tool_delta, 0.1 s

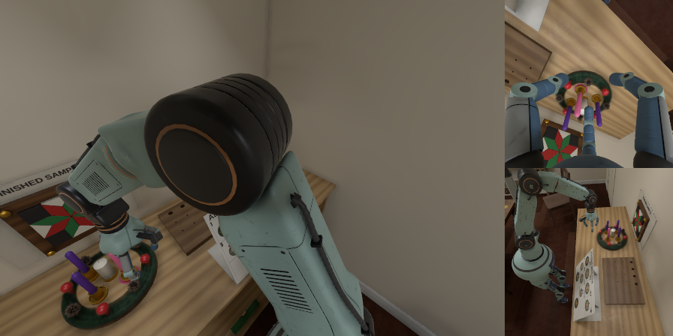R -307 504 268, 0 100 0, -63 0 -78, 70, tips 0 -43 146, 37 21 146, -37 22 147. Base. Camera 782, 0 60 80, 100 0 0

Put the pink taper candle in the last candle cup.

done
